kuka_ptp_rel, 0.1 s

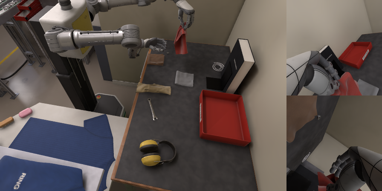R joints 98 9 -123 102 3 -96 53, 639 122 1090, 91 -42 -4, 42 91 1, 26, tips 15 30 134, 25 72 136, 6 72 135, -11 73 132. L joints 76 46 -43 96 69 -74 33, 754 103 1280, 8 -15 -99, -86 49 -14, 0, tips 18 -48 132, 24 -61 135, 6 -59 134, -11 -57 131. Torso joints 809. Base. Camera 689 -902 1820, -12 61 -78, 98 19 -1

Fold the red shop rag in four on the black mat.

R: GRIP(26.4)
L: GRIP(0.6)
